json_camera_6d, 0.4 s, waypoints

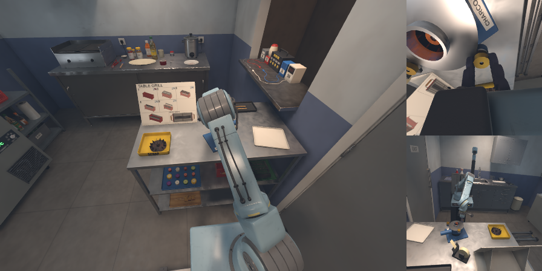R 71 -22 881, 0 71 70, -5 70 -71, 24. Base. Head -6 44. Camera 1582, 0 -72 -70
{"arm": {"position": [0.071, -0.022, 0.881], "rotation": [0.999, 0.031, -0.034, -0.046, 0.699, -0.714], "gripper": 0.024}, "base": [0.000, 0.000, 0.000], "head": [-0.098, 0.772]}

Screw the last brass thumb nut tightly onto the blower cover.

{"arm": {"position": [0.080, -0.018, 0.878], "rotation": [0.566, 0.574, -0.591, -0.824, 0.397, -0.404], "gripper": 0.018}, "base": [0.000, 0.000, 0.000], "head": [-0.099, 0.772]}
